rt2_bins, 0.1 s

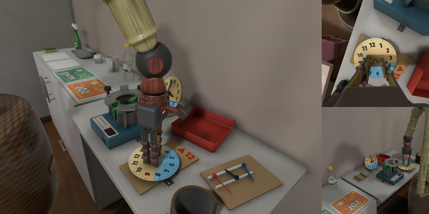R 498 -97 51, 1 0 -100, 65 76 0, 30. Camera 389 -516 452, 25 84 -49, 96 -27 2

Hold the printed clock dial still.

0 128 128 127 128 128 130 196
